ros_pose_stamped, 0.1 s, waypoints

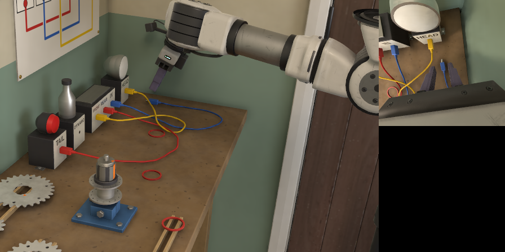R 720 -465 60, 38 -2 -93, -3 -100 1, 30. Base. Camera 453 935 586, 11 -90 -41, -99 -15 8
pose: {position: {x: 0.7195, y: -0.4648, z: 0.0603}, orientation: {x: 0.981, y: -0.012, z: 0.192, w: 0.006}}
gripper: {position: 0.0298}
base: {forward: 0.0000, left: 0.0000, turn_left: 0.000}

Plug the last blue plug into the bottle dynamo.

pose: {position: {x: 0.7166, y: -0.4662, z: 0.0483}, orientation: {x: 0.981, y: -0.010, z: 0.191, w: 0.006}}
base: {forward: -0.0003, left: 0.0000, turn_left: 0.000}
